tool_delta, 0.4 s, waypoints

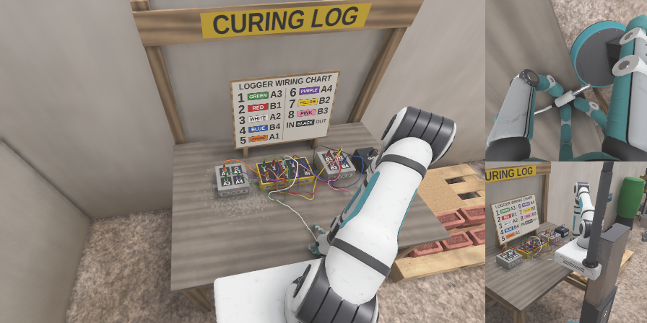R 336 977 322, 0 100 0, -91 0 -42, 26, tips 0 -21 132, 112 -36 130, 12 17 133, -12 17 133, -112 -36 130. Base. Camera 976, 0 76 65, 100 0 0

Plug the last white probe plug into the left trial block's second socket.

R500500502500500500491t500504500i502499499m497496500r503496500l499500499 B500500500
